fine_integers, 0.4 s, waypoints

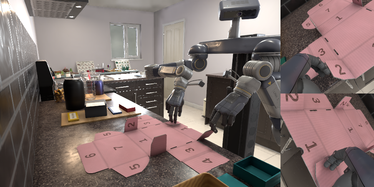R 403 -22 31, -6 -12 -99, 88 46 -11, 61, tips 15 8 124, 23 84 126, 6 86 125, -10 40 66, -22 39 60. L 393 231 73, -15 -16 -98, -98 12 13, 61, tips 15 -8 124, 21 -83 125, 6 -86 125, -10 -40 66, -21 -39 60. Base. Camera 975 643 350, -47 -86 -22, -88 48 -2
40272,-2218,3051,16148,26804,-2088,6142,1528,835,12432,2309,8372,12571,579,8584,12534,-980,4037,6596,-2153,3918,5957,39317,23132,7311,19516,-21746,370,6122,1529,-805,12431,2121,-8280,12476,597,-8574,12529,-976,-4029,6632,-2121,-3895,6001,0,0,0

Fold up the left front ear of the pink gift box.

40137,-2286,2273,16107,27000,-2433,6576,1533,833,12431,2809,9472,12471,580,8597,12536,-992,3970,6605,-2111,3842,5958,39818,18860,7311,16047,-23725,250,6444,1535,-807,12431,2903,-8928,12604,598,-8589,12532,-979,-4034,6636,-2069,-3866,5946,3,-14,-7
